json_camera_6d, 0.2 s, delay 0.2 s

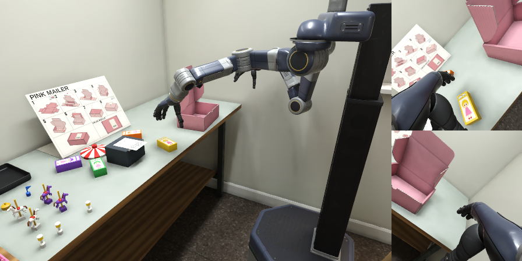R 287 -277 1493, -22 84 49, -88 -39 28, 96, tips 15 -12 123, 21 106 124, 4 107 125, -13 106 122, -28 105 102. L -106 -38 1125, 1 91 41, 69 29 -66, 96, tips 15 18 119, 21 -114 119, 4 -115 120, -13 -115 117, -28 -112 96. Base. Camera 1324, -2 -91 -41
{"right": {"position": [0.287, -0.277, 1.493], "rotation": [-0.433, 0.368, -0.823, -0.875, -0.391, 0.285], "gripper": 0.096, "thumb": [0.015, -0.012, 0.123], "index": [0.021, 0.106, 0.124], "middle": [0.004, 0.107, 0.125], "ring": [-0.013, 0.106, 0.122], "little": [-0.028, 0.105, 0.102]}, "left": {"position": [-0.106, -0.038, 1.125], "rotation": [0.720, -0.294, 0.628, 0.693, 0.287, -0.661], "gripper": 0.096, "thumb": [0.015, 0.018, 0.119], "index": [0.021, -0.114, 0.119], "middle": [0.004, -0.115, 0.120], "ring": [-0.013, -0.115, 0.117], "little": [-0.028, -0.112, 0.096]}, "base": [0.000, 0.000, 0.000]}

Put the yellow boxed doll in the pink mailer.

{"right": {"position": [0.287, -0.277, 1.493], "rotation": [-0.433, 0.368, -0.823, -0.875, -0.392, 0.285], "gripper": 0.096, "thumb": [0.015, -0.012, 0.123], "index": [0.021, 0.106, 0.124], "middle": [0.004, 0.107, 0.125], "ring": [-0.013, 0.106, 0.122], "little": [-0.028, 0.105, 0.102]}, "left": {"position": [-0.118, -0.021, 1.122], "rotation": [0.727, -0.289, 0.623, 0.686, 0.285, -0.669], "gripper": 0.096, "thumb": [0.015, 0.004, 0.123], "index": [0.021, -0.105, 0.123], "middle": [0.004, -0.110, 0.121], "ring": [-0.013, -0.115, 0.116], "little": [-0.028, -0.112, 0.097]}, "base": [0.000, 0.000, 0.000]}
